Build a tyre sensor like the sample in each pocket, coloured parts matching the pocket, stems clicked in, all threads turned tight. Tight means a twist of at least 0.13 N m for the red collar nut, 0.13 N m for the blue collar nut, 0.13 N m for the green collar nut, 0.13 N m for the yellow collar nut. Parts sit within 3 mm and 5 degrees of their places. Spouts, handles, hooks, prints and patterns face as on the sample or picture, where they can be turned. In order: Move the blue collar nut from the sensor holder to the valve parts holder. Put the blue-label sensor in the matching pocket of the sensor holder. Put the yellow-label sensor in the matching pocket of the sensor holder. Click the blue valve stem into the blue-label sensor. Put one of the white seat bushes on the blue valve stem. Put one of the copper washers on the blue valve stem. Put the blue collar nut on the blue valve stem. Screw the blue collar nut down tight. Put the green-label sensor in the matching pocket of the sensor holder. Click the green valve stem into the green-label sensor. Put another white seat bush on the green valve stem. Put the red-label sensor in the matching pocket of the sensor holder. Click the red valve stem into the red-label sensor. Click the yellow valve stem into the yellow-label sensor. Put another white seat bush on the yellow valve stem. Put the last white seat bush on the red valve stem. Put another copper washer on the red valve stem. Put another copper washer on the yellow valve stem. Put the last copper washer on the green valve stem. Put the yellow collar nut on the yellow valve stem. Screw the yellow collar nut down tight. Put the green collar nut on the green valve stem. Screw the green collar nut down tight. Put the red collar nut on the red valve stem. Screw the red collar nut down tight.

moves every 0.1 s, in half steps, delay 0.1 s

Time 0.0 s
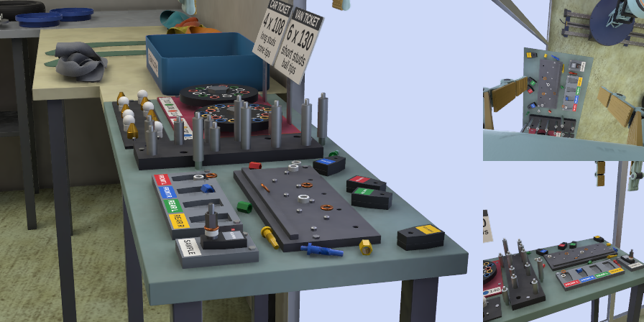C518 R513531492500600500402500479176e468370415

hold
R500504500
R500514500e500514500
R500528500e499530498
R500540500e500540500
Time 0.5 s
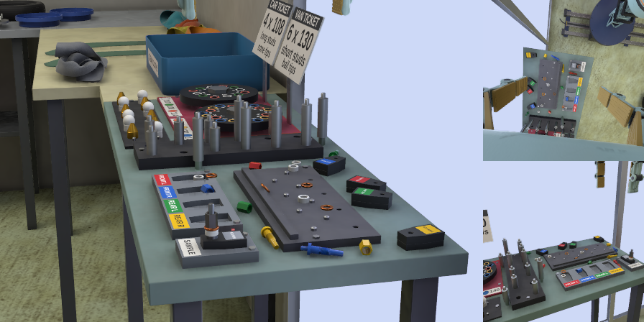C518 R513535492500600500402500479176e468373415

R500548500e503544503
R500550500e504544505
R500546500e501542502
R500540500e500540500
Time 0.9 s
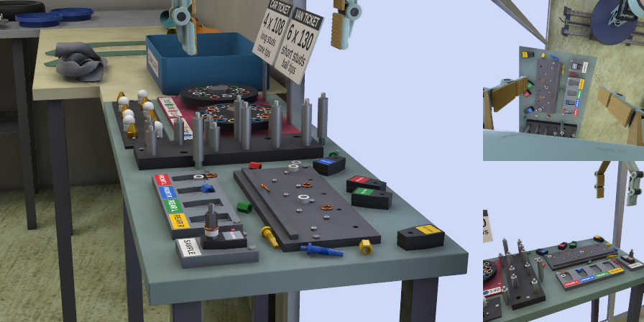C518 R513545492500600500402500479176e469383416

R500538500e499540498
R500538500e499540498
R500540500e500540500
R500538500e500540500
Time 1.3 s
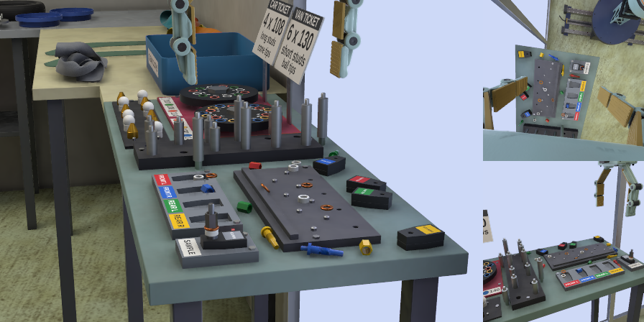C518 R513554492500600500402500479176e468392416

R500540500e500540500
R500540500e500540500
R501538502e499540498
R500528500e496536493
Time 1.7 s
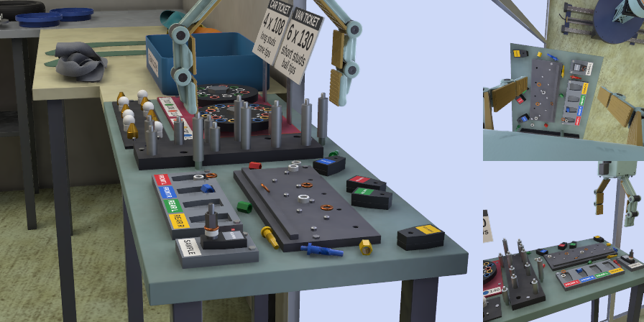C518 R514563492500600500402500479176e468401416

R500514500e496522493
hold
hold
hold
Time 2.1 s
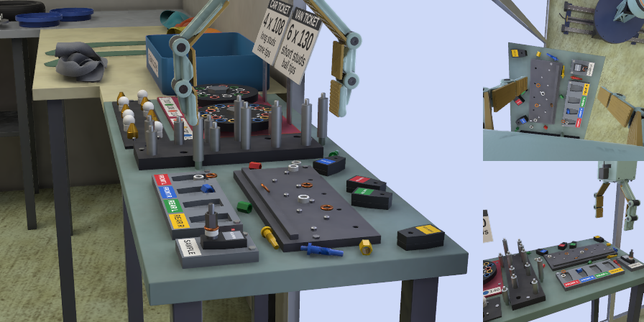C518 R514564492500600500402500479176e468404415

hold
hold
R500500503500504500500
R501500507500508500500
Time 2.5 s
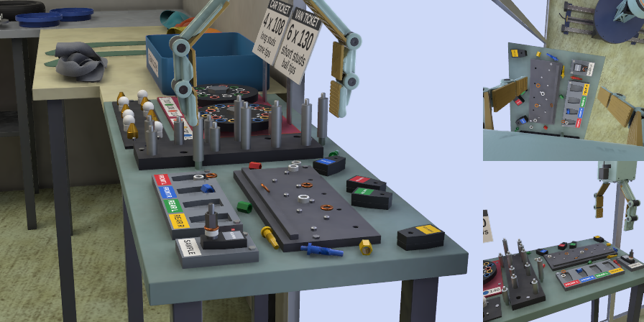C518 R514565492500600500402500479176e468404415

R500500521500520500500
R502502536500536500500
R502502554500554500500
R504502568500568500500
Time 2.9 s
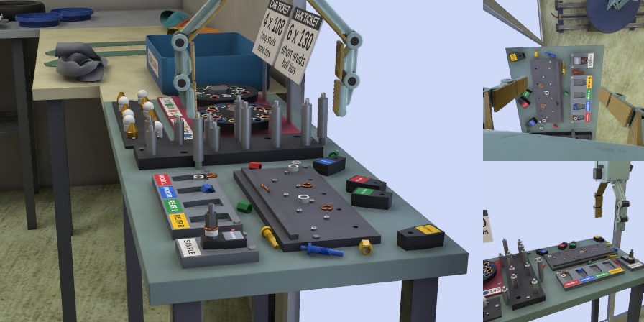C518 R514565500500600500400500508176e469407420

R503502574500572500500
R505502573502572499500
R503500574503574500500
R503500574503574500500
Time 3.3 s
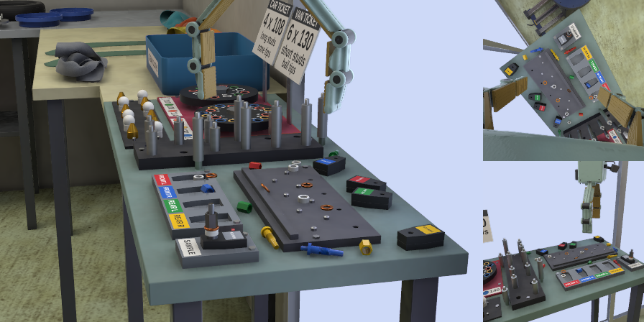C518 R515564517500600499420501561176e470414431

R505502573502572499500
R505502573503572497500
R503502564504564499500
R502500551504550499500
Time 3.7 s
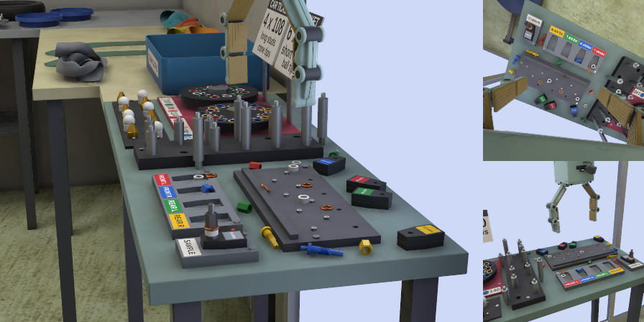C518 R516565531500600498459502591176e472420438

R502500533503532500500
R502502517503516500500
hold
R500500500
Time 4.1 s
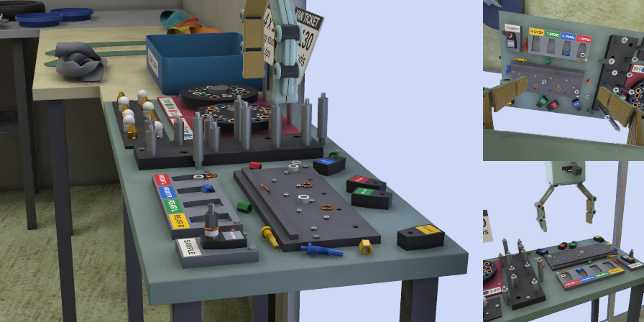C518 R516565537500600499479501598176e472424443

hold
hold
hold
R497506500500500500460
R494512500500500500460
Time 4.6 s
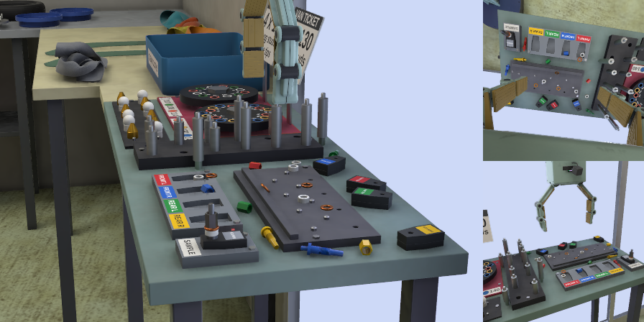C518 R516565537500600500479500598176e472424443

R487520498500496500460
R479528494500494500460
R469538492500492500460
R461544489500490500460
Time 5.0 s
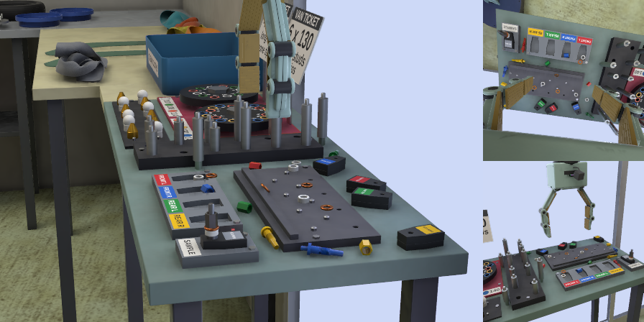C518 R513569536500600500477500597148e471424444

R455546488502488499460
R455548488500486500460
R455548488500488500460
R457546490500488500460
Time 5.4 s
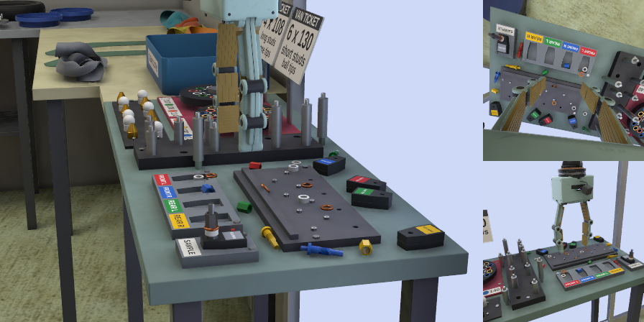C518 R503581533500600500467500594083e467425447

R465536490501490502460
R476532494500494503469
R485522495498496501500
R492514499
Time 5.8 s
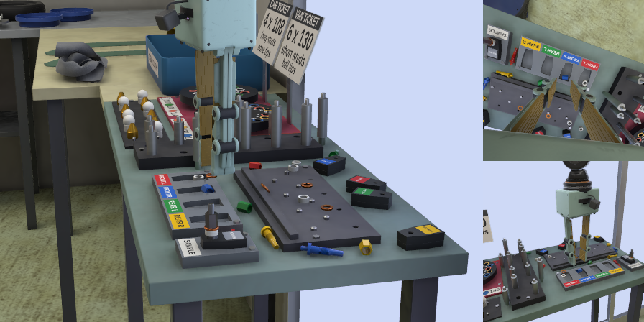C518 R496589532500600500461500592030e465426449

hold
hold
hold
hold
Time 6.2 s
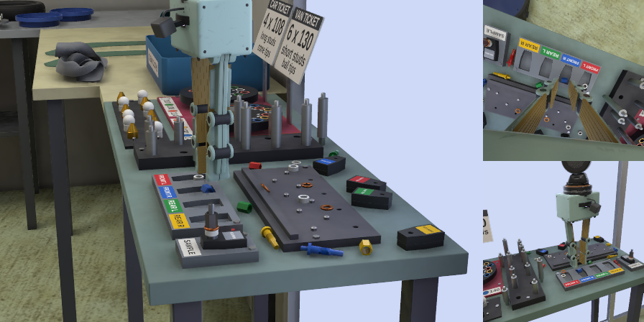C518 R495590532500600500460500592030e465427449

hold
R500504500500498500497
R500508500501494502500
R500512500501494502500
R500514500500494500500
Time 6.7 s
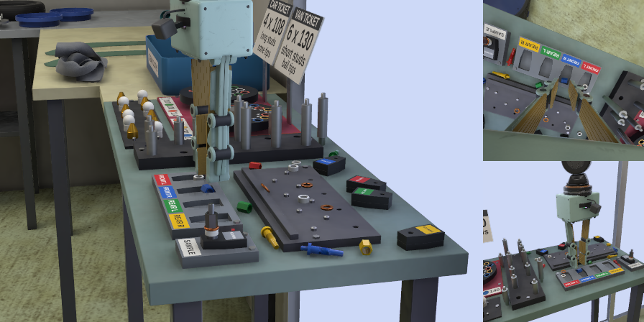C518 R495591532500600500458500591027e465427450

R498518501
R498516501
R500512500
R500508500
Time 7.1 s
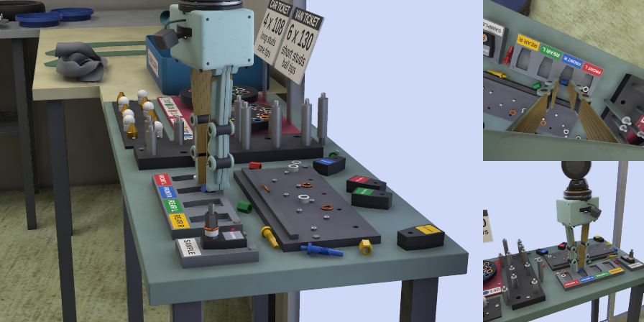C518 R495595532500600500456500590027e466429452

hold
hold
R500502500500500500490
R500502500500500500490
R500502500500500500490
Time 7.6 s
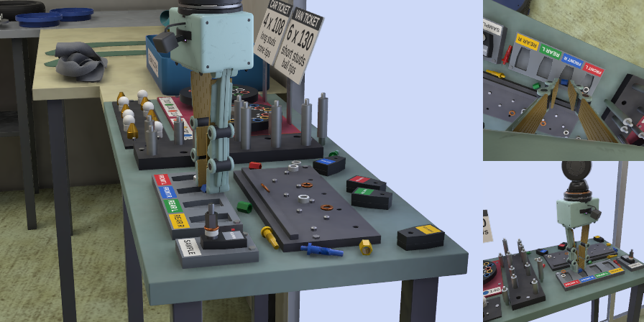C518 R495595532500600500456500590027e466429452

R500502500500500500489
hold
hold
hold
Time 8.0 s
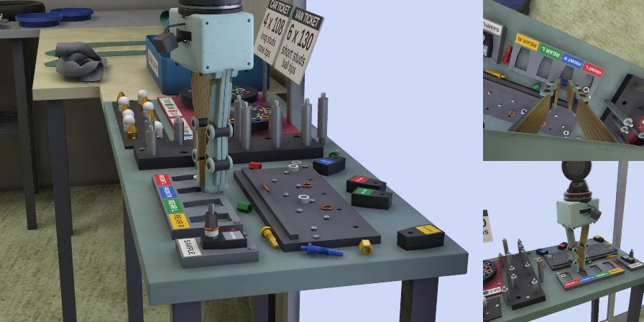C518 R495595532500600500456500590017e466429452

hold
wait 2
R500494500
R500484500
R501470502500498500500
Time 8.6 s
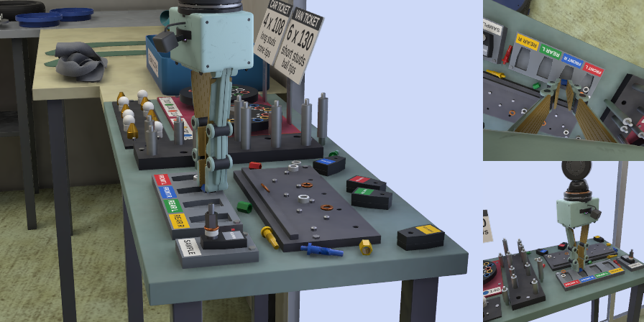C518 R495595532500600500456500590016e466429451

R505460503500494500500
R514458509500484500500
R521464519500472500500
R533476532498456501500
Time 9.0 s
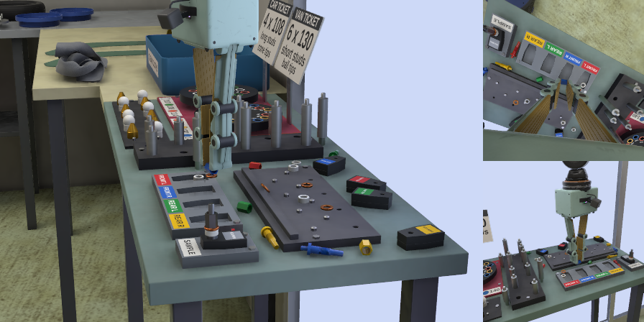C518 R498585534500600500445500583016e465426448

R544488541500444500500
R552502545500436500500
R553512546502432499500
R552526545502432499500
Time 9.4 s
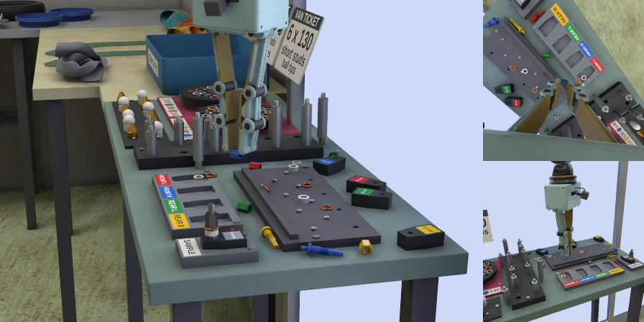C518 R508584543499600499413500549016e472434454

R548532543503436497500
R539534535504448499500
R529530525504462499500
R519524516503478497500
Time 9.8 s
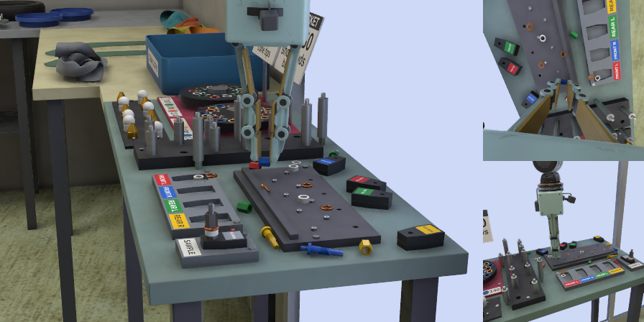C518 R516590551499600499401499513016e477442459

R508516506503490497500
R503508503
R500504500
R499504498
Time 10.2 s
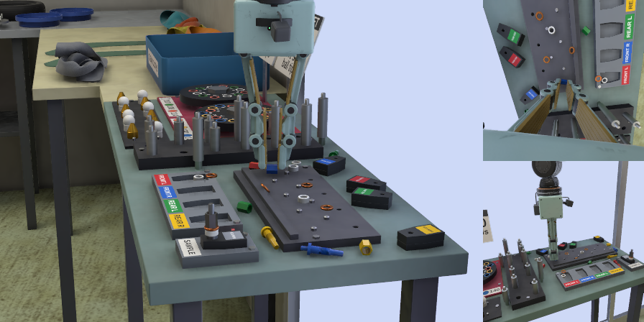C518 R518593552500600500400500505016e478445461

R500502500
hold
R500502500
hold
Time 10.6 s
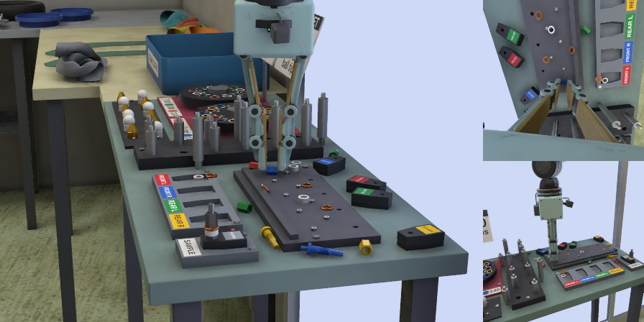C518 R518594552500600500400500506016e478445461

hold
R500500500500500500510
R500500500500500500509
hold
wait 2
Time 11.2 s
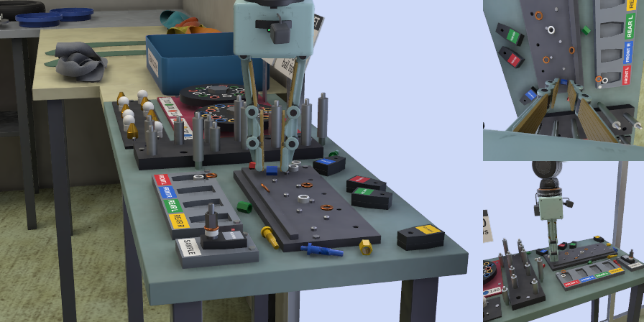C518 R518594552500600500400500506026e478445461

R500494500
R500488500
R505480503500504500500
R514476507500512500518
R532478515500528500500
